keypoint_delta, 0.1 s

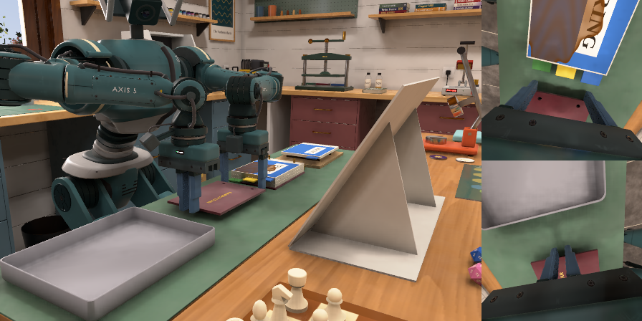R -97 264 730, -1 100 -2, -85 0 52, 13. L 7 266 900, 2 100 3, 85 0 -52, 90. Base. Camera 291, 0 23 97, 100 -1 0

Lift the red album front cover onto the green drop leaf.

R501510503507500503499500507 L497509499494498497501500491 B500500500
